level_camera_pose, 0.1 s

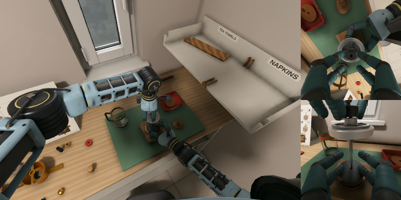R 14 661 337, -62 21 76, 78 0 63, 31, tips 19 -23 131, 19 24 131, -19 24 131, -19 -24 131. L -6 562 342, -1 100 0, 2 0 -100, 28, tips 18 22 131, 19 -22 132, -19 -22 131, -19 21 131. Base. Camera 760, 0 80 60, 100 0 0
R504665334438521576578500563031t500500500i500500500m500500500r500500500 L498640336499600500502500400028t500500500i500500500m500500500r500500500 B500500500

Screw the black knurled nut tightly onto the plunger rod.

R504668334439523576578500563031m500496500r500501500 L499641333499600500564500423027t500501500
